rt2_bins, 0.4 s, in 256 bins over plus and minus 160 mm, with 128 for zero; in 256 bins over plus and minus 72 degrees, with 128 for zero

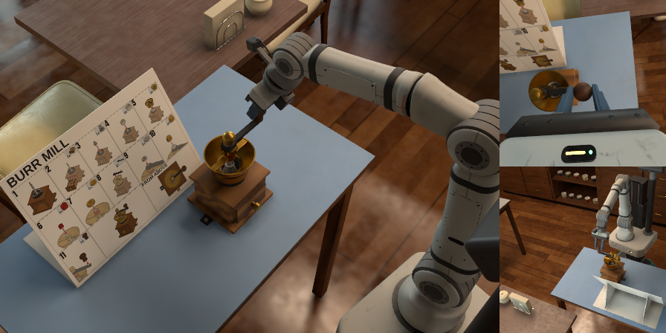R 558 88 247, 38 5 -92, 14 -99 0, 34. Camera -115 705 1245, 45 -40 -80, -65 -76 1

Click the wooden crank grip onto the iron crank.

0 128 128 123 128 128 128 200
